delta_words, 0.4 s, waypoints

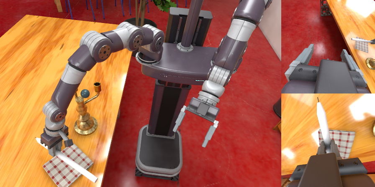R -311 784 385, -18 96 -20, 48 27 83, 20. L 202 567 346, -40 64 -65, -86 0 52, 94. Camera 871, 5 73 68, 100 -6 0

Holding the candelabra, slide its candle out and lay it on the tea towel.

R right 3 down 25 away 5 tipaway 6 cw 7 tipright 7 close 20 L right 0 open 1
